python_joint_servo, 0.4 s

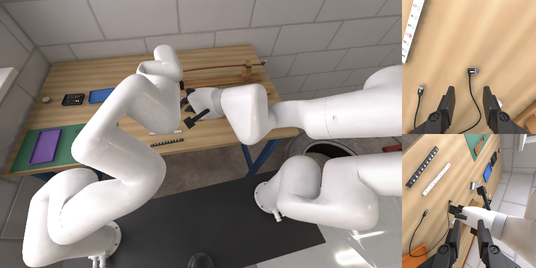R joints 52 -36 -12 169 15 -8 -112, 389 -69 215, 58 58 -57, 41 40 82, 26. L joints -96 -55 111 90 53 74 120, 544 -19 61, 0 0 -100, 92 40 0, 42. Camera -35 -16 692, 52 -12 -85, -23 -97 0
right.servo_j([0.916, -0.636, -0.217, 2.941, 0.258, -0.140, -1.957])
right.gripper.move(0.026)
left.servo_j([-1.681, -0.956, 1.931, 1.565, 0.920, 1.285, 2.091])
left.gripper.move(0.042)

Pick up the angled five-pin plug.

left.servo_j([-1.684, -0.962, 1.936, 1.566, 0.925, 1.280, 2.089])
